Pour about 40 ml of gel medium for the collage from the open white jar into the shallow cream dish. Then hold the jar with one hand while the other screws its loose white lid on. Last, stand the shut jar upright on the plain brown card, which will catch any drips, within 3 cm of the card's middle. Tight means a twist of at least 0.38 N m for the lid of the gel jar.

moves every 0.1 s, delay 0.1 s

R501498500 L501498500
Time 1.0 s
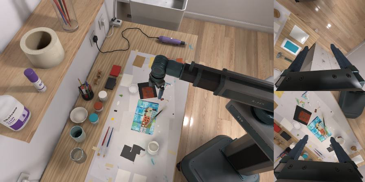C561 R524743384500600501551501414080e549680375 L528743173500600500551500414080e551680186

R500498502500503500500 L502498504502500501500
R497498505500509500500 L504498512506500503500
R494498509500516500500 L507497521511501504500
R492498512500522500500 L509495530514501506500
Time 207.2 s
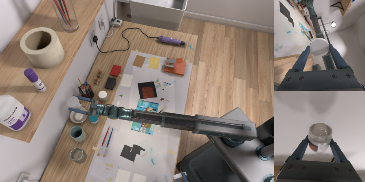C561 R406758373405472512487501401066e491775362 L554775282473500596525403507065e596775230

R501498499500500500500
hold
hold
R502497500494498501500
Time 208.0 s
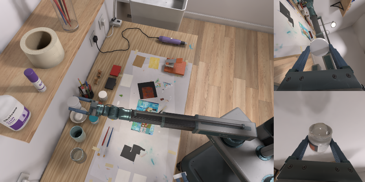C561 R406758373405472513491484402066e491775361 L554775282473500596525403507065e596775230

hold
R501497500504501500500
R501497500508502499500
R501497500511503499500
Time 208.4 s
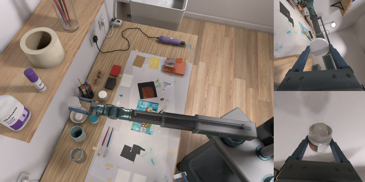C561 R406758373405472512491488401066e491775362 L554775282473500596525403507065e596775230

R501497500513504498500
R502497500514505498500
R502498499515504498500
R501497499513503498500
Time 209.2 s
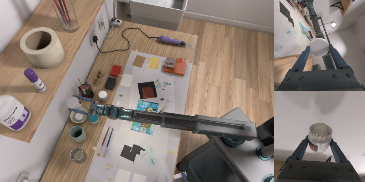C561 R406758373405472513482517403066e491775361 L554775282473500596525403507065e596775230

R501498500493498501500
R501497500489497502500
R501497500486496502500
R501497499485496502500
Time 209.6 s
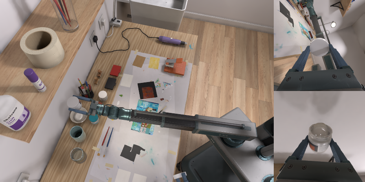C561 R406758373405472513486503401066e491775361 L554775282473500596525403507065e596775230

R502497500485496502500
R502497499487496502500
R502497500491497501500
R501498500495498501500
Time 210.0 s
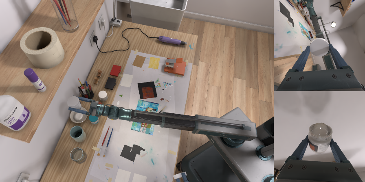C561 R406758373405472513491485402066e492775361 L554775282473500596525403507065e596775230

hold
R501497500503501500500
R501497500508503499500
R501498499512504498500
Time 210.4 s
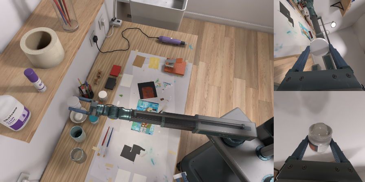C561 R406758373405472513490488401066e491775361 L554775282473500596525403507065e596775230

R501498499514504498500
R502497500514504498500
R502497500514504498500
R501497500513503498500
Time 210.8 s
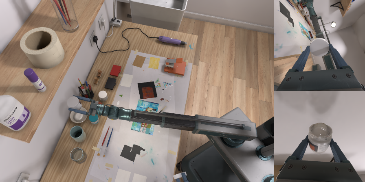C561 R406759373405473513484508402066e492775361 L554775282473500596525403507065e596775230

R501497499510502499500
R501497500506502499500
R502497500501501500500
R501497500496499501500
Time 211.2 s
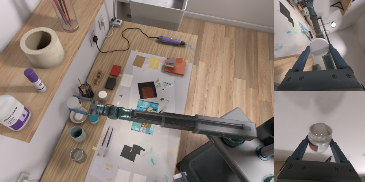C561 R406758373405472513482518403066e491775361 L554775282473500596525403507065e596775230

R501497499492498501500
R501498500489497501500
R502498499487496502500
R502497500486495502500
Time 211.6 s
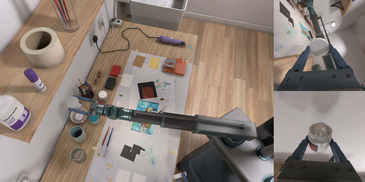C561 R406759373405473513486503401066e491775361 L554775282473500596525403507065e596775230

R501497500485496502500
R501497500487497502500
R501497499490497501500
R501497500495498501500
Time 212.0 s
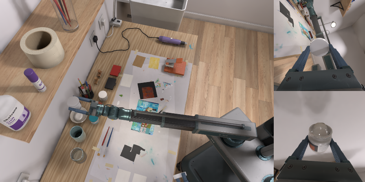C561 R406758373405472513491485402066e491775361 L554775282473500596525403507065e596775230

hold
R502497500504501500500
R502498499508502499500
R501498499511503498500
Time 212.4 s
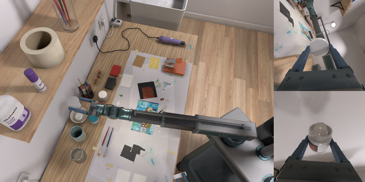C561 R406758373405472512491488401066e492775362 L554775282473500596525403507065e596775230

R501498500513504498500
R501497500514504498500
R502497500515504498500
R501497500513504499500
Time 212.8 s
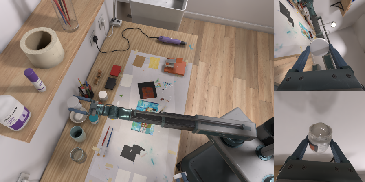C561 R406759373405473512485508402066e491775362 L554775282473500596525403507065e596775230

R501497500510503499500
hold
hold
R502498499497499500500
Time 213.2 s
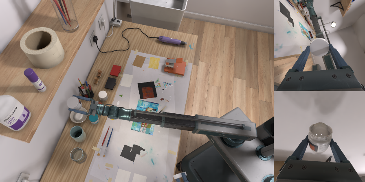C561 R406758373405472512482517403066e491775362 L554775282473500596525403507065e596775230

R502498499493498501500
R501497500489497502500
R501497500487497502500
R501497500491498501500
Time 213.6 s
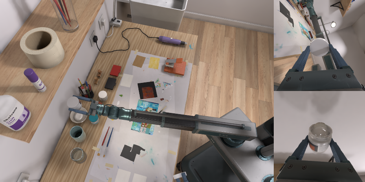C561 R406758373405472513486504401066e491775361 L554775282473500596525403507065e596775230

hold
hold
hold
hold
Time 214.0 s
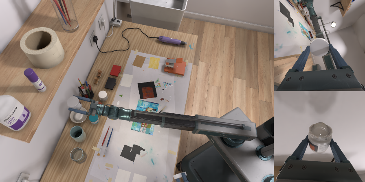C561 R406758373405472513486501401066e491775361 L554775282473500596525403507065e596775230

hold
R502497500494498501500
R502497499488496502500
R501497499487496502500
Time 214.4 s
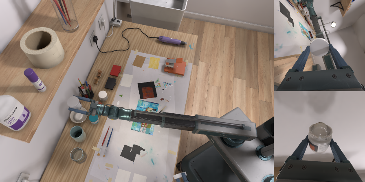C561 R406758373405472513489492401066e492775361 L554775282473500596525403507065e596775230

R501497500490497501500
R501498500
hold
R501497499503501500500
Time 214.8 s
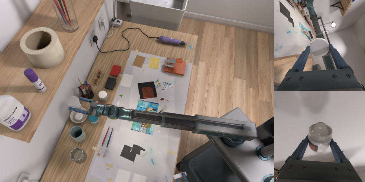C561 R406759373405473513492483402066e491775361 L554775282473500596525403507065e596775230

R501497500507502499500
R501497500511503499500
R502497500514504498500
R502497499515504498500
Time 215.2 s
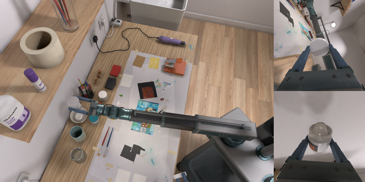C561 R406758373405472513488498401066e491775361 L554775282473500596525403507065e596775230

R501498499515504498500
R501498500513504498500
R501497500510503499500
hold
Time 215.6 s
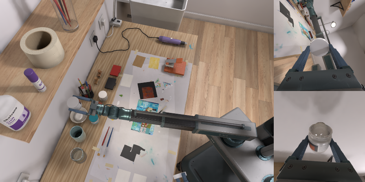C561 R406758373405473513483516403066e491775361 L554775282473500596525403507065e596775230

hold
R502498500497499500500
R502498500493498501500
R501497500488497502500
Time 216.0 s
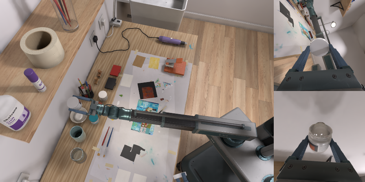C561 R406759373405473512484513402066e492775362 L554775282473500596525403507065e596775230

R501497500486496502500
R501497499485496502500
R502497500486496502500
R501497499488497502500
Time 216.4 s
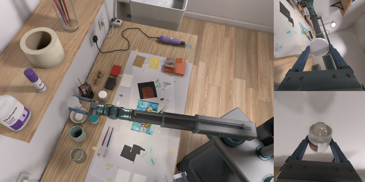C561 R406758373405472513489492401066e492775361 L554775282473500596525403507065e596775230

R501497500490497501500
R501498499494498501500
hold
R501497500504501500500
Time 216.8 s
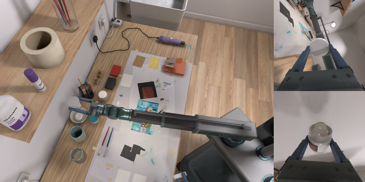C561 R406758373405472513492483402066e491775361 L554775282473500596525403507065e596775230

R501497500508502499500
R501498500512503498500
R502498500514504498500
R502497500514505498500
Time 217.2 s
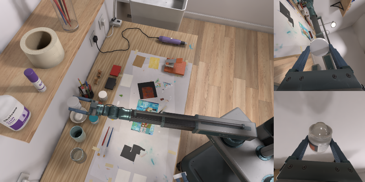C561 R406759373405473512488498401066e491775362 L554775282473500596525403507065e596775230

R502497500514504498500
R501497499513503499500
R501497500510503499500
hold
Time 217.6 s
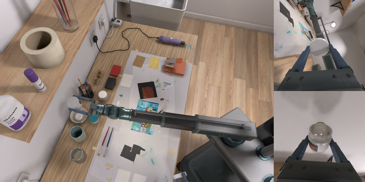C561 R406758373405472513483516403066e491775361 L554775282473500596525403507065e596775230

hold
R501498500497499500500
R501498500493498501500
R501497500489497502500
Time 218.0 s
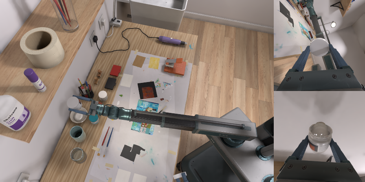C561 R406759373405473513483513402066e491775361 L554775282473500596525403507065e596775230

R502497499486496502500
R502497499485496502500
R501497500486496502500
R501497500488496502500
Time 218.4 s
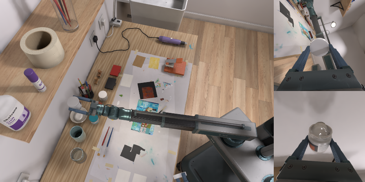C561 R406758373405472513489492401066e491775361 L554775282473500596525403507065e596775230

R501497500490497501500
R502497500494498501500
R501498499
R501498500504501500500
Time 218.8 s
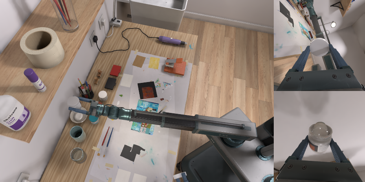C561 R406758373405472512492483402066e492775361 L554775282473500596525403507065e596775230

R501498499508503499500
R502497500512504499500
R502497499514504498500
R501497500514504498500
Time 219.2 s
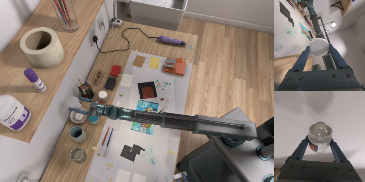C561 R406758373405472513487498401066e492775361 L554775282473500596525403507065e596775230

R501498500514504498500
R501498500513503498500
R501497500510503499500
R501497500
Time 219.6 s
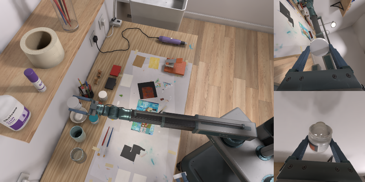C561 R406758373405472513482516403066e491775361 L554775282473500596525403507065e596775230

hold
R502498500497499500500
R502498499493498501500
R501497500489497502500
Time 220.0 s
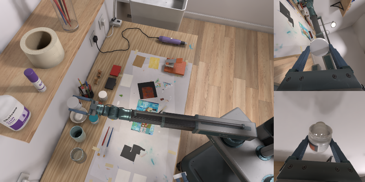C561 R406759373405473513483513402066e492775361 L554775282473500596525403507065e596775230

R501497499487496502500
R501497500491497501500
hold
hold
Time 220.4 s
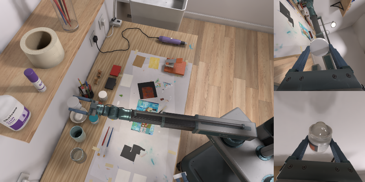C561 R406758373405472513487500401066e491775361 L554775282473500596525403507065e596775230

hold
hold
hold
R501497500494498501500
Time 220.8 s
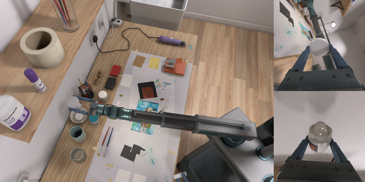C561 R406758373405472513487500401066e491775361 L554775282473500596525403507065e596775230

R502497500488497502500
R502497500488497502500
R501497499490497501500
hold
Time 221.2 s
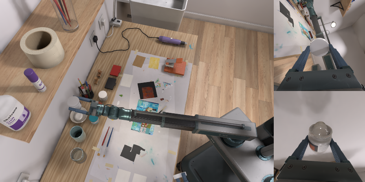C561 R406758373405472513491485402066e491775361 L554775282473500596525403507065e596775230

hold
R502497500504501500500
R502498500508502499500
R501498500511503498500
